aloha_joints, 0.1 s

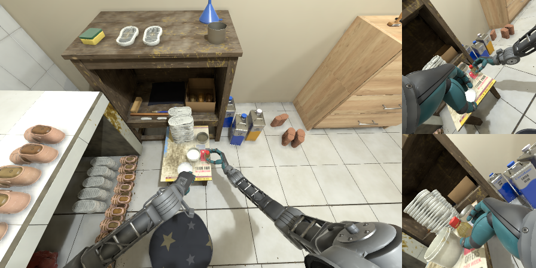R joints -2 14 -13 56 9 31 89, 526 -254 322, 71 69 -17, 70 -71 1, 47, tips 15 17 124, 21 78 125, 4 80 125, -12 82 122. L joints 41 30 -79 116 24 -63 37, 378 -49 489, 0 0 -100, -67 74 -1, 36, tips 15 -21 124, 24 -72 125, 6 -72 125, -10 -40 66. Torso joints 26. Base. Camera 221 -32 1176, 47 -25 -85, -46 -89 0
[0.713, 0.521, -1.378, 2.033, 0.420, -1.106, 0.651, 0.38, 0.015, -0.021, 0.124, 0.024, -0.072, 0.125, 0.006, -0.072, 0.125, -0.010, -0.040, 0.066, -0.040, 0.240, -0.219, 0.970, 0.157, 0.546, 1.559, 0.49, 0.015, 0.017, 0.124, 0.021, 0.078, 0.125, 0.004, 0.080, 0.125, -0.012, 0.082, 0.122, 0.026, 0.000, 0.000, 0.000]

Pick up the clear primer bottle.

[0.717, 0.473, -1.393, 2.007, 0.417, -1.112, 0.634, 0.38, 0.015, -0.021, 0.124, 0.024, -0.072, 0.125, 0.006, -0.072, 0.125, -0.010, -0.040, 0.067, -0.019, 0.226, -0.222, 0.947, 0.155, 0.546, 1.552, 0.54, 0.015, 0.012, 0.124, 0.021, 0.081, 0.125, 0.004, 0.081, 0.125, -0.012, 0.082, 0.122, 0.026, 0.000, 0.000, 0.000]
